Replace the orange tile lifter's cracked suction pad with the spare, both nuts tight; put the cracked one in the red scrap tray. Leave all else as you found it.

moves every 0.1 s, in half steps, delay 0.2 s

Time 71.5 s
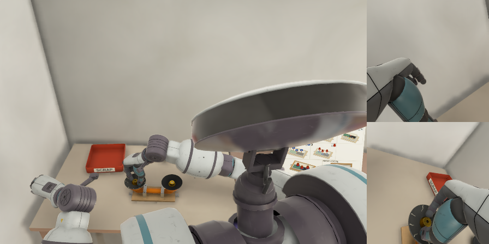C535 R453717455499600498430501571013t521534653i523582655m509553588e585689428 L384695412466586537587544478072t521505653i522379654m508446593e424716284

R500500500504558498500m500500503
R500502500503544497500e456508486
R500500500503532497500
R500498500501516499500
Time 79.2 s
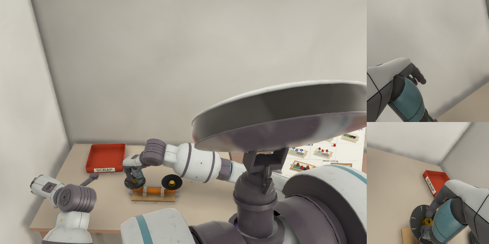C535 R452717454501600501414500552008t522538652i524578654m509554584e589684432 L385694412466586537587544478072t521505653i522379654m508446593e424716284

R499506501496412502500
R499506501496412502500
R497504503496414502500
R496504502497426500500m500500501
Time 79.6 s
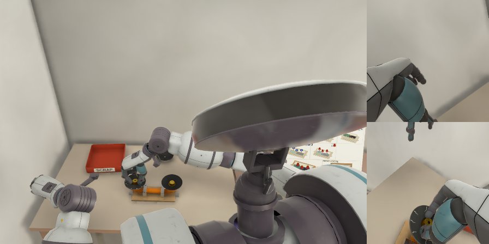C535 R452717454500600502401500490008t522537653i524577654m509554584e588675437 L384695412466586537587544478072t521505653i522379654m508446593e424716284

R496504502497440500500
R496504502499456499500
R496504502499468499500
R496504502499482499500t498506498
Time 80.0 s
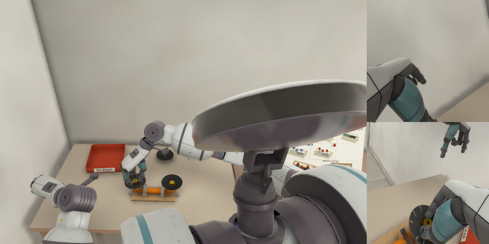C535 R452717454499600501417500444009t523537653i524577654m509554585e578672439 L384695412466586537587544478072t521505653i522379654m508446593e424716284

hold
hold
hold
hold
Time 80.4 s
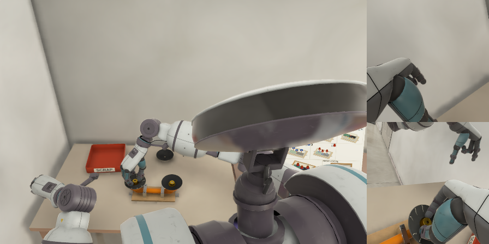C535 R452717454500600500424500435009t523537653i524577654m509554585e576671439 L384695412466586537587544478072t521505653i522379654m508446593e424716284

R499500499
R499496499m500500499
R497492500t498507499i500498500
R496488499t499508498i500497499
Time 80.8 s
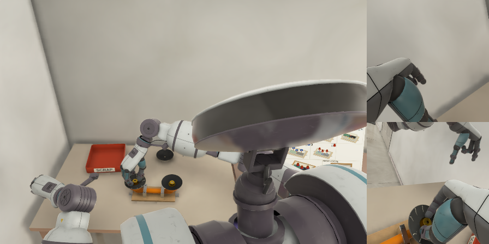C535 R452717454500600500424500436008t522537653i524577654m509554585e576671439 L384695412466586537587544478072t521505653i522379654m508446593e424716284

R497488497t500509498i501495499m500501498
R499490499t501510497i501493498m500501497
R499494499t501511497
R499496499m500500497
